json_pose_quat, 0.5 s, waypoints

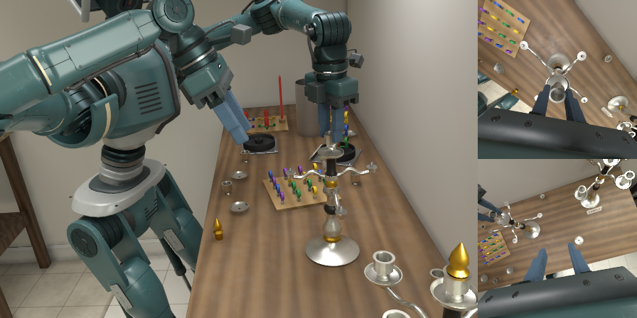R 434 -254 1183, 41 12 -90, 27 -96 0, 42. L 531 -25 1091, -1 1 -100, 77 -64 -1, 28. Base. Camera 708 -873 1439, -38 83 -41, 92 37 -10
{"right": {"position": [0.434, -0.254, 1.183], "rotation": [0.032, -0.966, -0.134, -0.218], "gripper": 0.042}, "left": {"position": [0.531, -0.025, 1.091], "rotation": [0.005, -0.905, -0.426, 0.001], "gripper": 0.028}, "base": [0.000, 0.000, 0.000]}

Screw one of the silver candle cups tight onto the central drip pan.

{"right": {"position": [0.433, -0.254, 1.183]}, "left": {"position": [0.531, -0.026, 1.082], "rotation": [0.005, -0.905, -0.426, 0.000], "gripper": 0.000}}
